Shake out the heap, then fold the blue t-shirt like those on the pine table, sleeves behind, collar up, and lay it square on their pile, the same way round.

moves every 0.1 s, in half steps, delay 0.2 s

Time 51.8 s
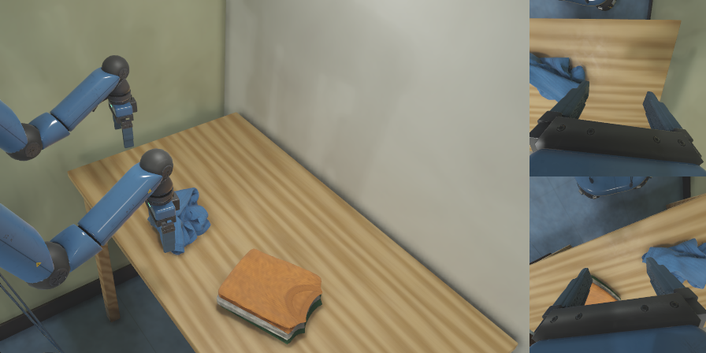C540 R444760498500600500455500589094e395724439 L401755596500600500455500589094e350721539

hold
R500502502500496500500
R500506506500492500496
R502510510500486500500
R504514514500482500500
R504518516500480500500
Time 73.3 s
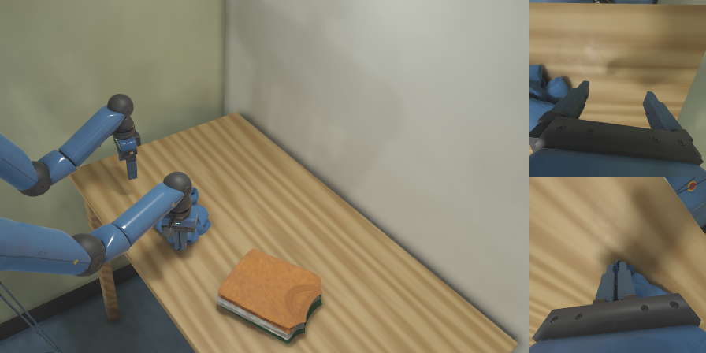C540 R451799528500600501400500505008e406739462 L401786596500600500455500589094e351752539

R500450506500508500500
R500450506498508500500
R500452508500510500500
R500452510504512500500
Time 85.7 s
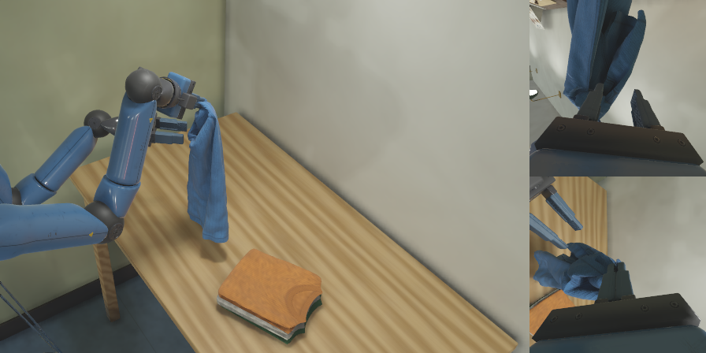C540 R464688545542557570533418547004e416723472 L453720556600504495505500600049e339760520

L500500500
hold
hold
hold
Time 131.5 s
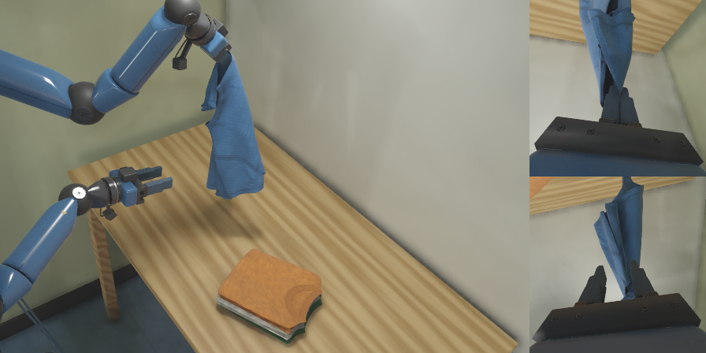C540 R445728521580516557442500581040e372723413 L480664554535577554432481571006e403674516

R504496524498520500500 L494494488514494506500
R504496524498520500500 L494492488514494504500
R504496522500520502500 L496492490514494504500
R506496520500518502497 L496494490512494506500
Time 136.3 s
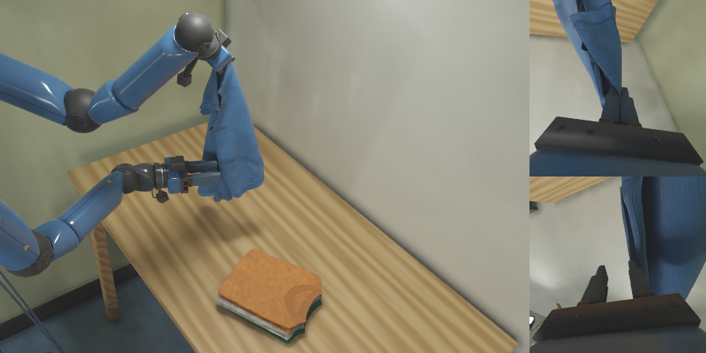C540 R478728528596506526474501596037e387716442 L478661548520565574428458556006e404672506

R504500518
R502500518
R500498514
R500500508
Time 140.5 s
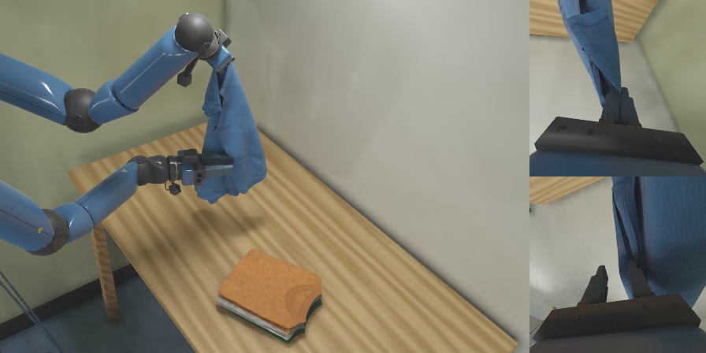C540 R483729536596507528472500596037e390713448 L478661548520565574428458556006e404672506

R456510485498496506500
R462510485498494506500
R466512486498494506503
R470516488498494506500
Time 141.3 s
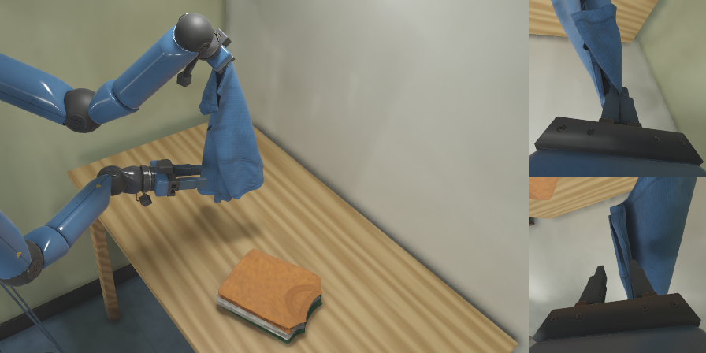C540 R466736529592518536463501593041e381719434 L478661548520565574428458556006e404672506

R478540488494484514500
R478540490494484514500
R480542490492484514503
R480542490492484514500
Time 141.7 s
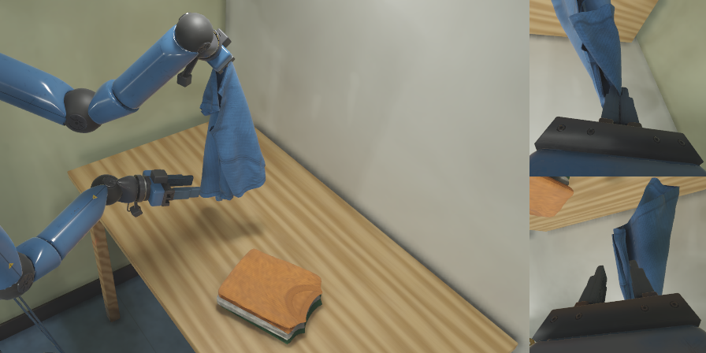C540 R461744527585529545453502588041e379721427 L478661548520565574428458556006e404672506

R482540492494486514505
R484538492494486512500
R488534492494486512500
R490528494494490510500
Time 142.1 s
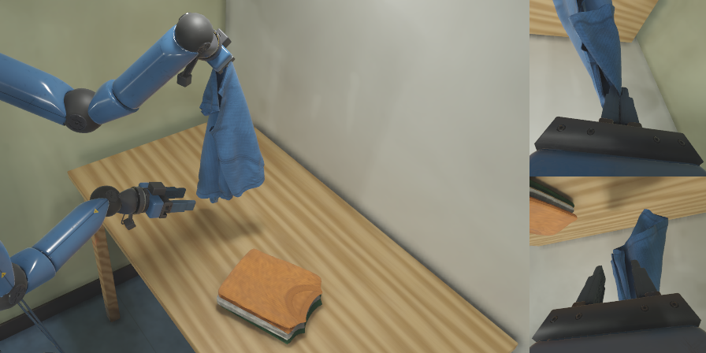C540 R457753525576540552443501582046e377722423 L478661548520565574428458556006e404672506

R492522496496492508500
hold
hold
R500500500
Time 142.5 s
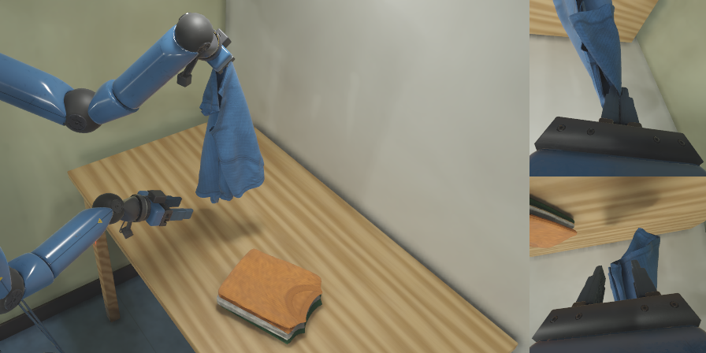C540 R456759523569547556437500578046e377722421 L478661548520565574428458556006e404672506

hold
hold
hold
hold
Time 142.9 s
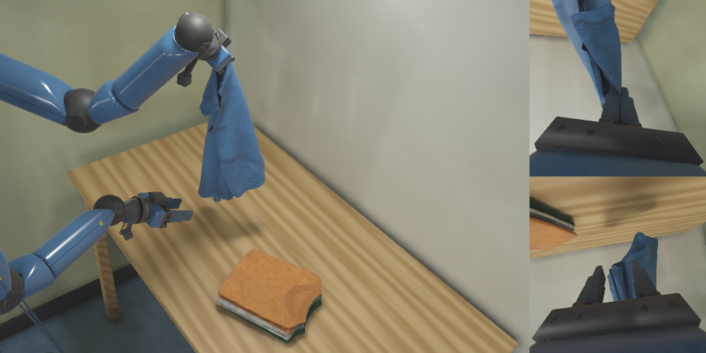C540 R456759523569547556437500578046e377722421 L478661548520565574428458556006e404672506

hold
hold
hold
hold
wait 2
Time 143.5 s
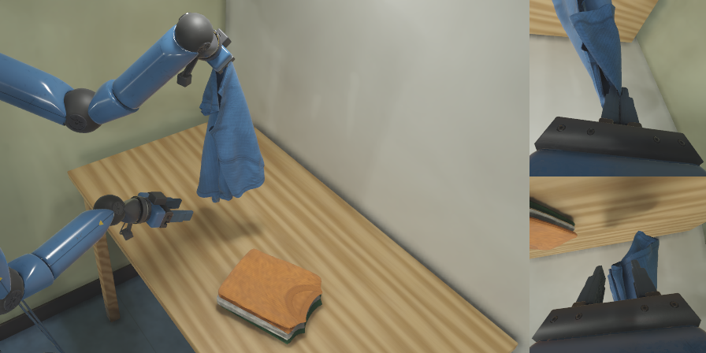C540 R456759523569547556437500578046e377722421 L478661548520565574428458556006e404672506

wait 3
R508494506502500498500
R518488512504498494496
R528484518504500492500
R534484520506500492494
R538482523508500492500
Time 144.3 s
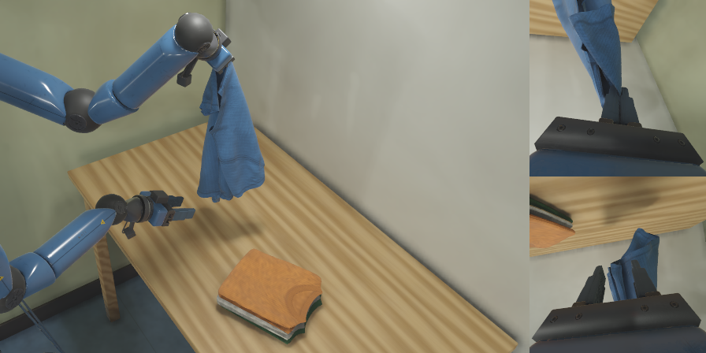C540 R458758525570544557436500577046e379722424 L478660548520565574428458556006e404672506

R538484523506500490500
R536486522506500492500
R532490520504500496500
R528496520
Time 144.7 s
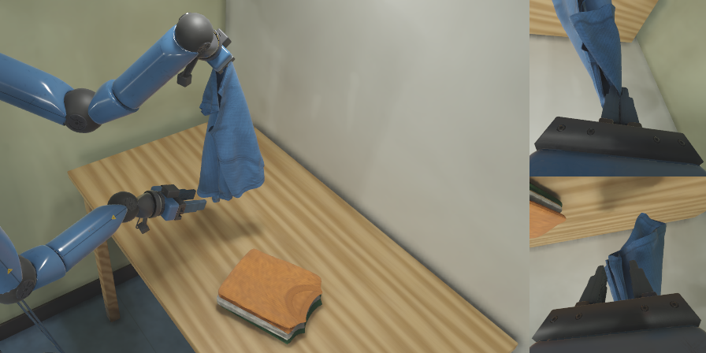C540 R467754531572536559437501577040e383720430 L478661548520565574428458556006e404672506

R526502520500500500497
R526508518
R524510518
R522510518500500500497
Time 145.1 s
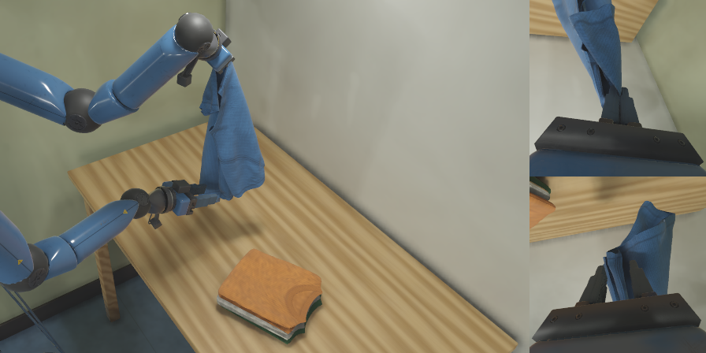C540 R473754535573534560437500577040e388718436 L478661548520565574428458556006e404672506

R520510516
R514512512
R510508510
R504504504
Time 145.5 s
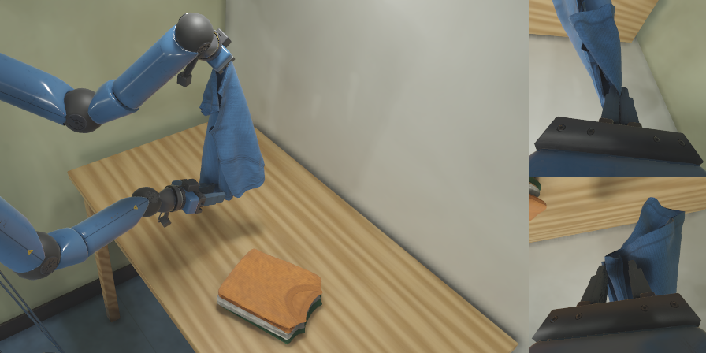C540 R478756539573534560437500577037e392716441 L478661548520565574428458556006e404672506

hold
R498500500
hold
hold
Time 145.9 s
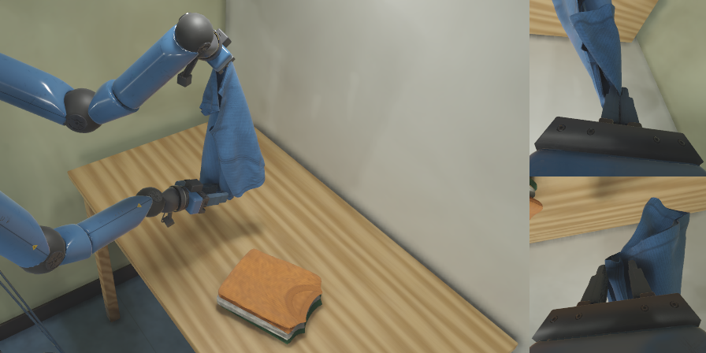C540 R479757540573534560437500577037e393715442 L478661548520565574428458556006e404672506

hold
hold
hold
R500500500500500500490
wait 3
R500500500500500500492
hold
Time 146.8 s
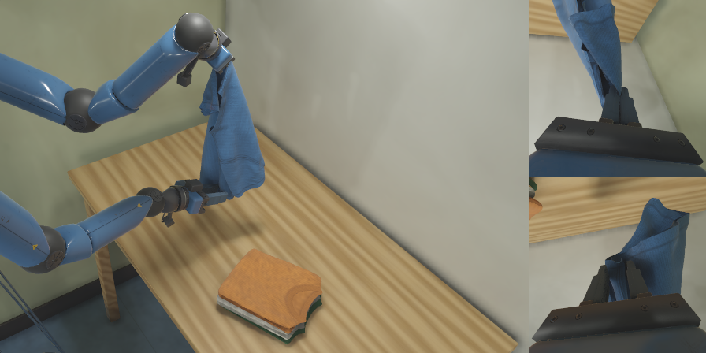C540 R479758540573534560437500577027e393715442 L478661548520565574428458556006e404672506

R502500500
hold
R500498500
R498498500500500500490
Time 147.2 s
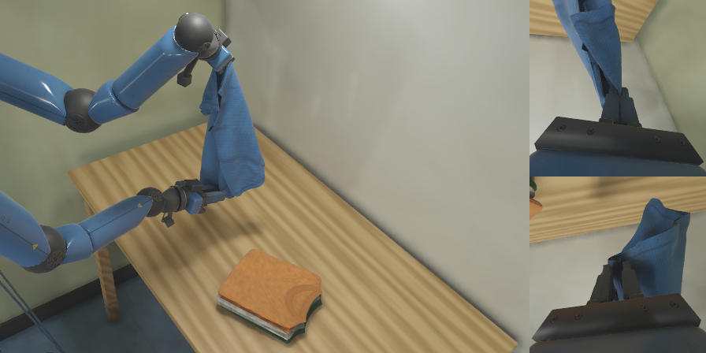C540 R479758540573535560437500577019e393715442 L478661548520565574428458556006e404672506

R500500500
hold
hold
R500498500500500500495
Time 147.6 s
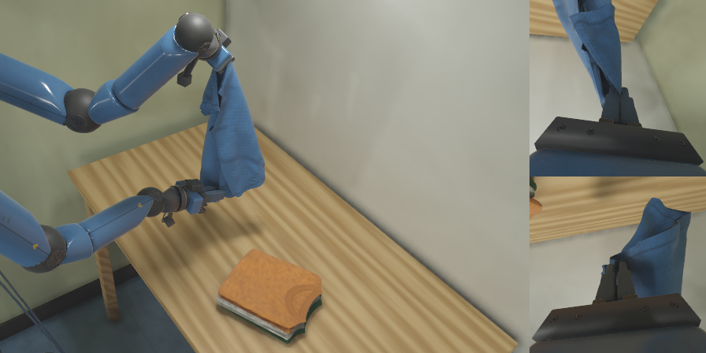C540 R479758540573535559437500577008e393715442 L478661548520565574428458556006e404672506

hold
hold
hold
hold
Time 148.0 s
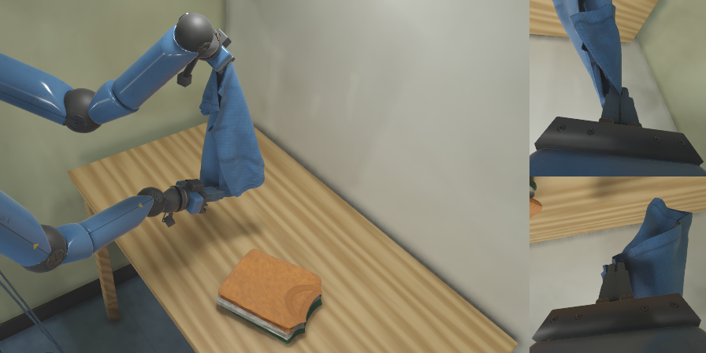C540 R479758540573535559437500577002e393715442 L478661548520565574428458556006e404672506

R500500502
hold
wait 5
R498498498500500498510
hold
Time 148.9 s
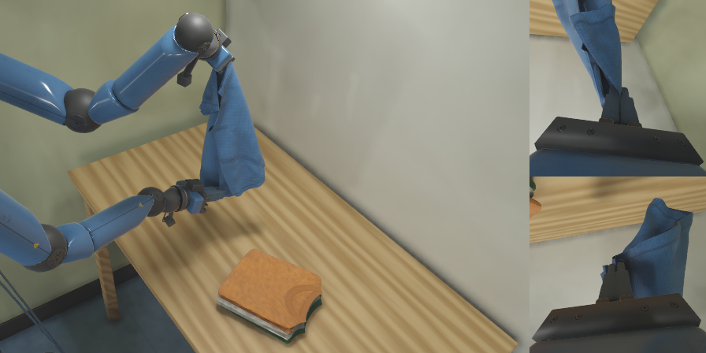C540 R480758541573535559437500577002e393714443 L478661548520565574428458556006e404672506

R500500500500500500500
hold
R500500500500500500497
R498498500500500500494
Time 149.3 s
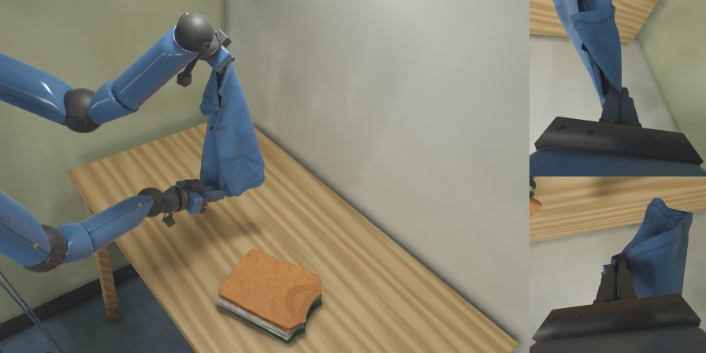C540 R480758541573534559437501577012e393715443 L478661548520565574428458556006e404672506

R498498500500500500494
R500500500500500500506
hold
hold
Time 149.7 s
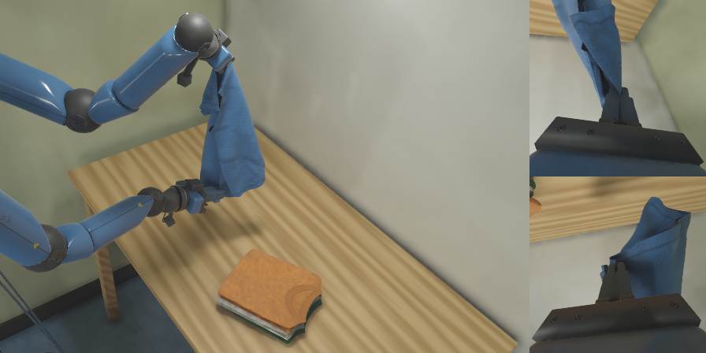C540 R479758541573534559437501577003e393715443 L478661548520565574428458556006e404672506

hold
hold
R498498500500500500512
hold
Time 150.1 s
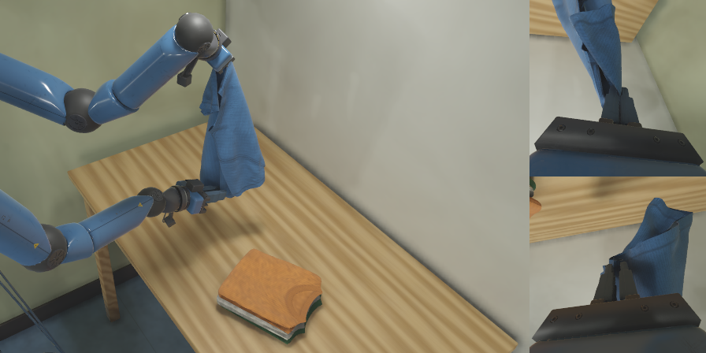C540 R480758541573534559437501577012e393714443 L478661548520565574428458556006e404672506

hold
hold
R500500498500500500512
hold
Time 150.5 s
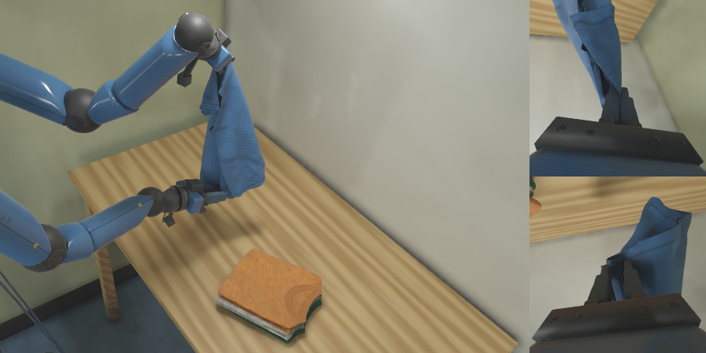C540 R479758541573534559437500577024e393715443 L478661548520565574428458556006e404672506

hold
hold
R500498502
R502500504
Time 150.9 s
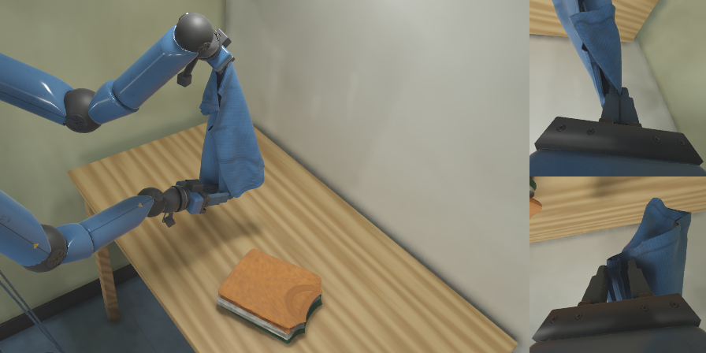C540 R480758540573534559437500577036e393715443 L478661548520565574428458556006e404672506

R504502504
R506502506
R508502508
R508504506
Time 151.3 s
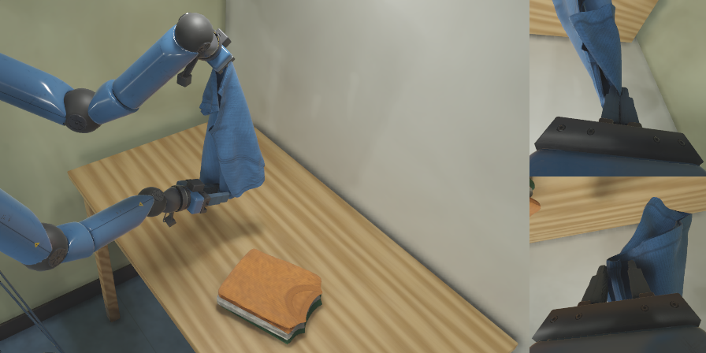C540 R480758541573534559437500577036e394714444 L478661548520565574428458556006e404672506

R506504504
hold
hold
hold
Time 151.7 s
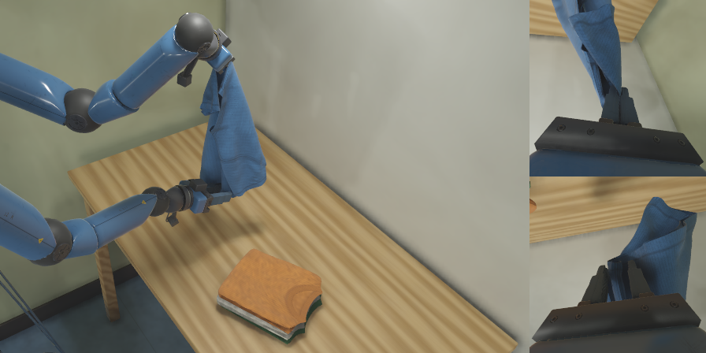C540 R482759543573534559437500577036e396713446 L478661548520565574428458556006e404672506

hold
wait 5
R500498500500500500490
hold
hold
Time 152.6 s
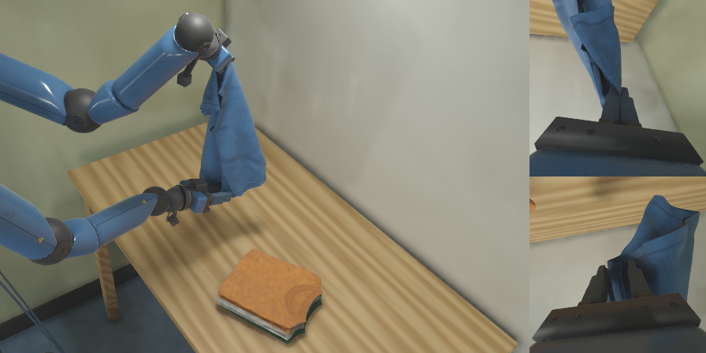C540 R482759543573534559437500577036e396713446 L478661548520565574428458556006e404672506

R498500500
hold
hold
R500500498500500500491
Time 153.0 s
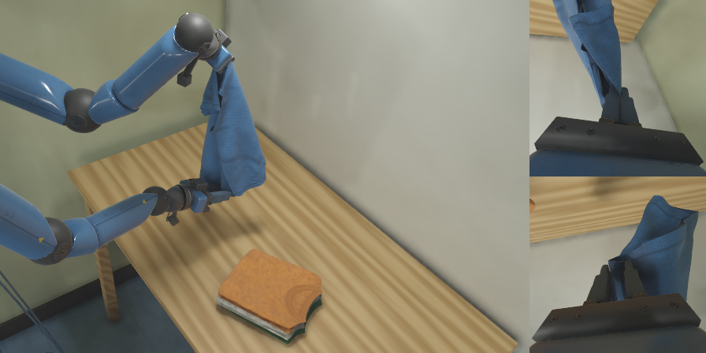C540 R482759543573534559437500577026e396713446 L478661548520565574428458556006e404672506

hold
R500498500
hold
hold
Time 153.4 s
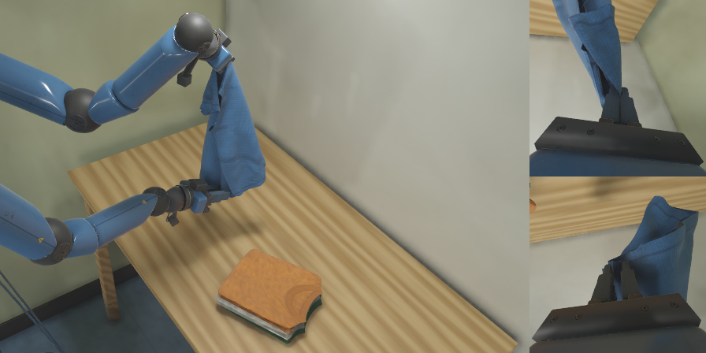C540 R482759543573534559437500577017e396713446 L478661548520565574428458556006e404672506

R498500500500500500492
hold
hold
hold
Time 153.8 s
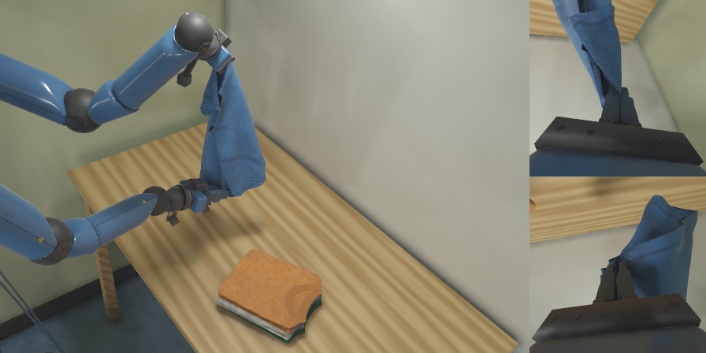C540 R482759543573534559437500577008e396713446 L478661548520565574428458556006e404672506

R500498500500500500495
hold
hold
hold
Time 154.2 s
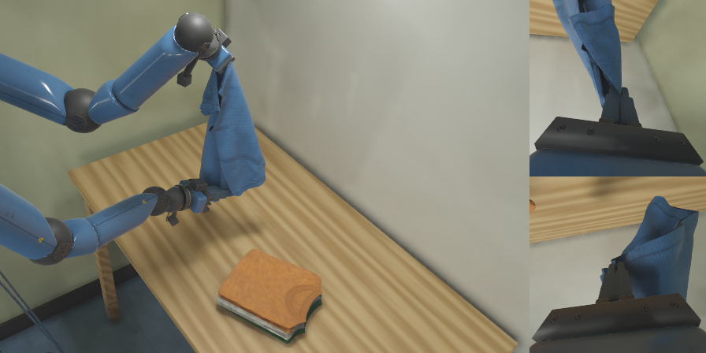C540 R482759543573534559437500577002e396713446 L478661548520565574428458556006e404672506

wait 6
R496496494498500500500 L494498504500502498500
R490490486496498498500 L490496510498502496500
R486486482494496498500 L486496516498502494500
R484482478492496498500 L482496522498502492500
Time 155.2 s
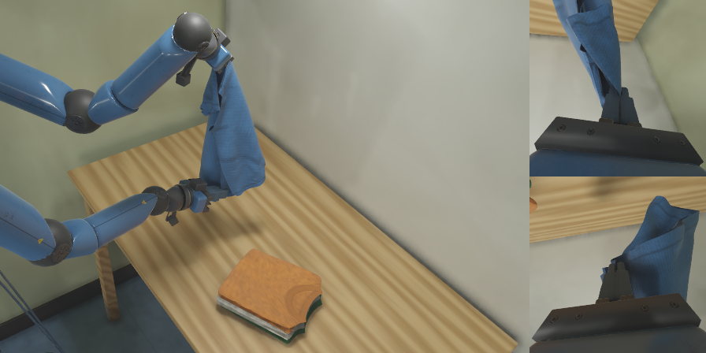C540 R481758541572535559436502577002e394714444 L477660549521565573428460557006e404674507

R482476476490494498500 L478498524496504492500
R482476476490494498500 L478496526494504492500
R486474476490494496500 L478496528494504490500
R488472476488492496500 L476496530496504490500
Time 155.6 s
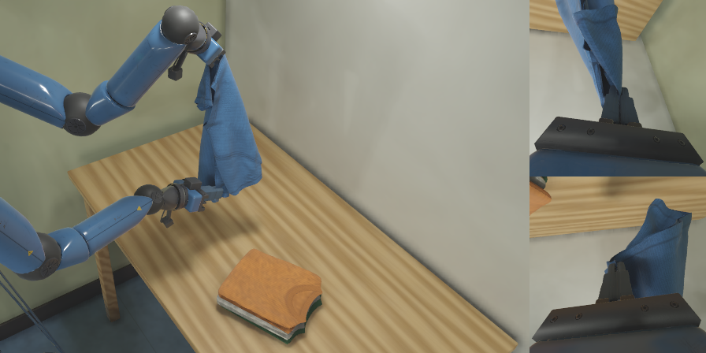C540 R477753536570538560433508574002e390717437 L473660554527566570428466560006e401678511

R492472478486492496500 L476498528496506492500
R496472482486492496500 L478498526496506490500
R502472484488492496500 L478500526494504490500
R506470486488492496500 L478500526494504492500
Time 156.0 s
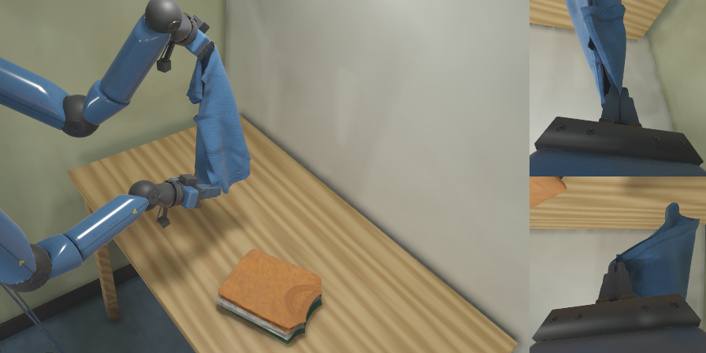C540 R475747531568542560429517568002e387719432 L468659560535566567428474564006e397683516

R508468486486490496500 L478500526494506492500
R508466486484490496500 L478502526492508492500
R508462484484490494500 L478502526492508492500
R508460484484488494500 L476502526492506490500
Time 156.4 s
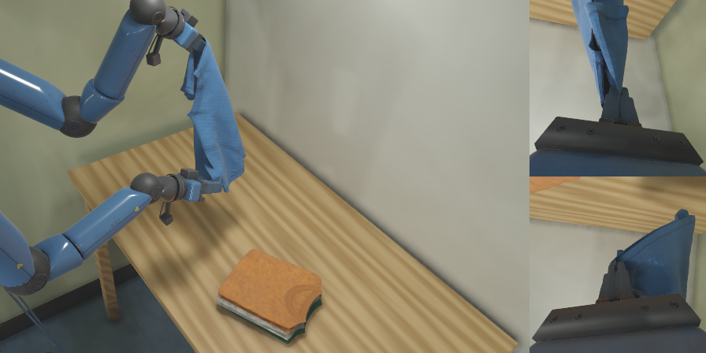C540 R477741528565546560425526561002e388719431 L463660566543567561430482569006e394687522

R510460486482488494500 L476502526492506490500
R510458486482488494500 L476504526492508490500
R510458486482486494500 L476504528492508490500
R510458486482486494500 L476504528492506490500
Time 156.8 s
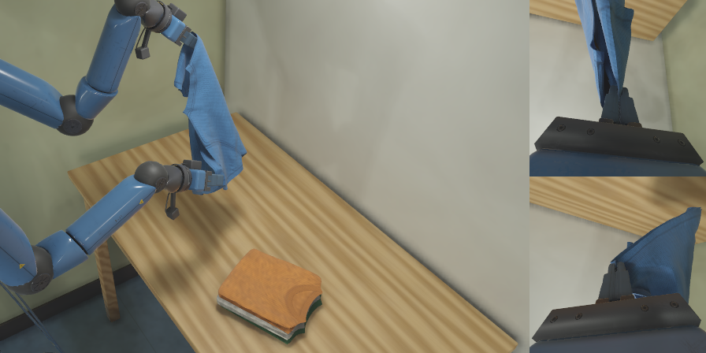C540 R479732525562551560421537550002e390718432 L458661572551566555432491573006e389691528

R510458488482488494500 L478504526492506490500
R510460488482488494500 L478504526494508490500
R510458490482488494500 L476504524494508492500
R506460492482488496500 L476504524492506492500
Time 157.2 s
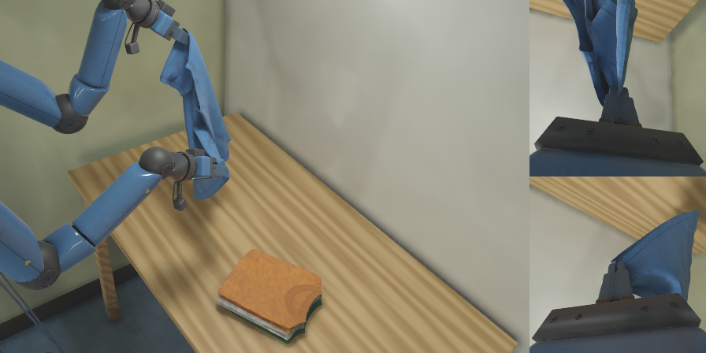C540 R482722522559556559419547535002e394717434 L452662578559565548436501577006e384694534

R504460496482488496500 L478506524492506490500
R504462498484488494500 L480506524492506492500
R504462500486488494500 L480506522492506494500
R504462502486486496500 L478508522492506496500
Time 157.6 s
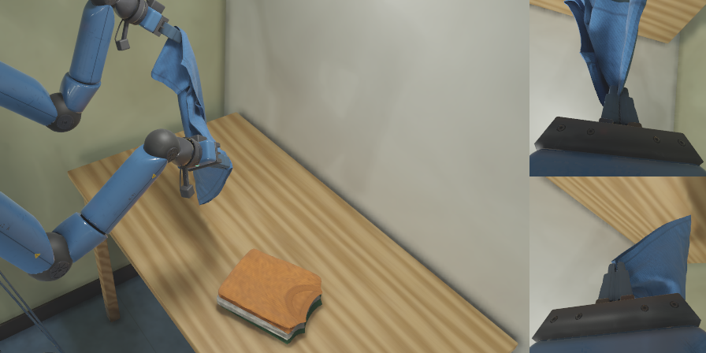C540 R483714521556561556419554521002e399714438 L448663583565564541440509580006e378697540

R504462502486484496500 L478512522490506496500
R504460504486484496500 L478516522488508498500
R502460504484486496500 L478518522488508498500
R502460504484484494500 L478518522490506496500
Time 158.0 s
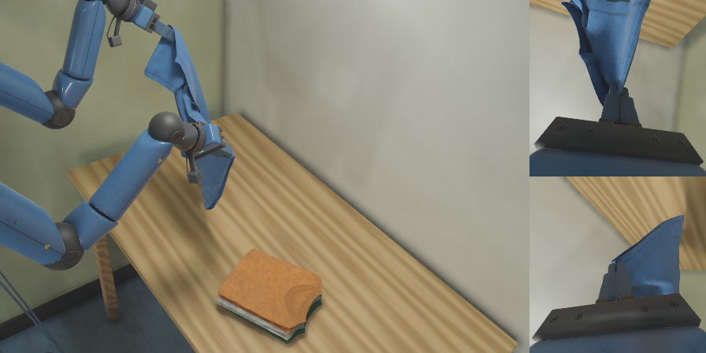C540 R484705522551565556419559506002e405711443 L443666588569564533445517582006e372698545

R502460506486484494500 L478518522490506496500
R504460504486484496500 L478520522490506498500
R504460504486484496500 L478520520490506498500
R504460504486486496500 L478522520490506496500
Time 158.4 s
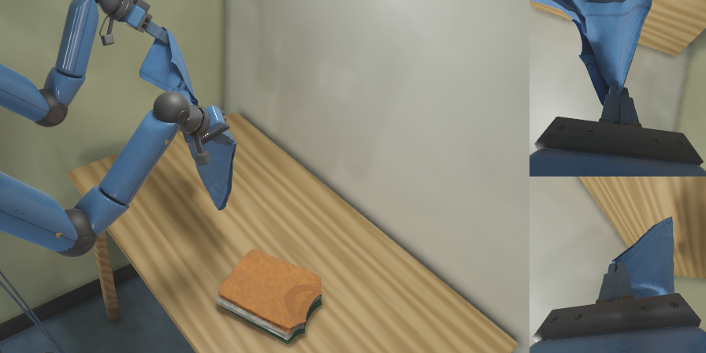C540 R484697523548570554422562489002e411705448 L438670593572565525449525583006e366700549

R502462506486486496500 L480522520490506496500
R502466506486486496500 L480520518490506498500
R502470504488488496500 L482518516492504498500
R502470504490490496500 L484518516494504498500
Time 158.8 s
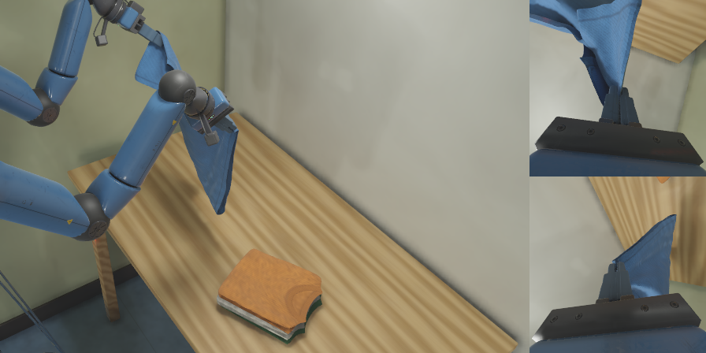C540 R485689524544574551426562474002e416699454 L433675597574565516454532583006e360702552

R502472504492490496500 L486516512494504498500
R502476502492490498500 L488516510494502498500
R502480502492492498500 L490514508496502500500
R502484502494496498500 L492510508496502500500
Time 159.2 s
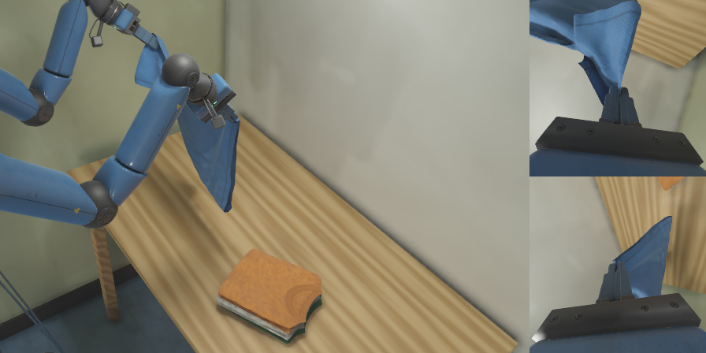C540 R486683525542576549430562464002e420694457 L430679600576564511457537582006e356704553

R500492502498498498500
hold
hold
hold
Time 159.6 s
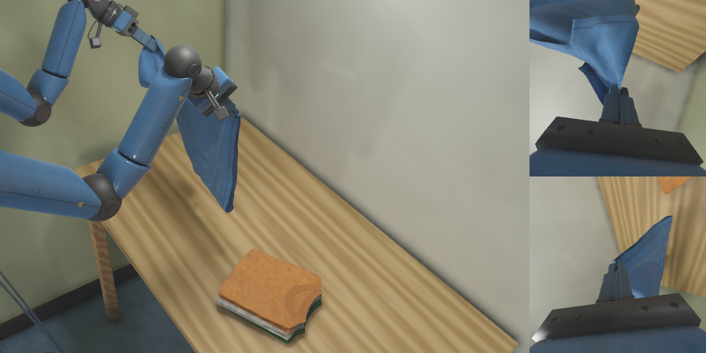C540 R486681526542577548432562461002e421693458 L429681601576564509457539582006e355704553

hold
hold
hold
hold
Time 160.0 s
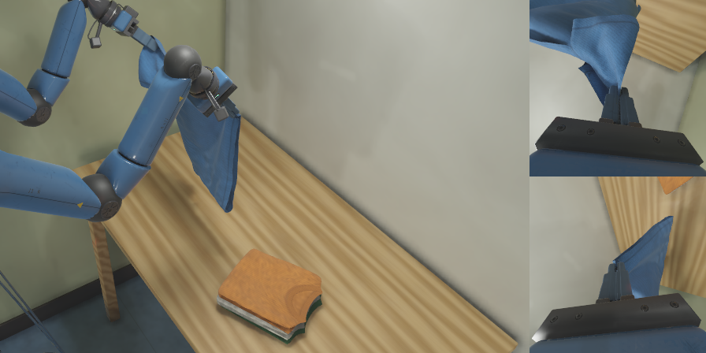C540 R486681525542577548432562461002e421693458 L429681601576564509457538582006e355704553

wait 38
L498498500496498500500
L498498500490494498500
L498498500486490498500
L500500498482488500500
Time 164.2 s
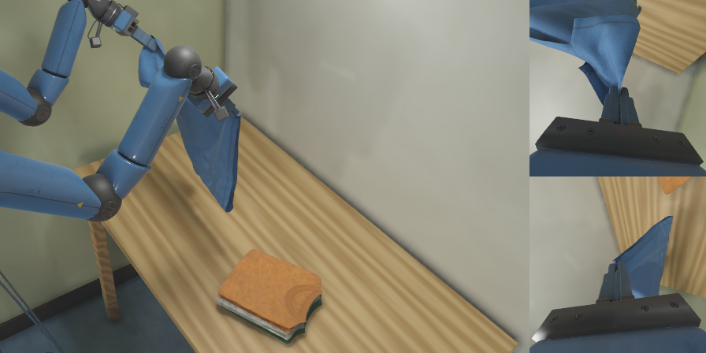C540 R486681526542577548432562461002e421693458 L429681601576564509456542580006e355704554

L500498498480488500500
R500496500 L498498500478486498500
L498498500476484498500
L498498498474482498500
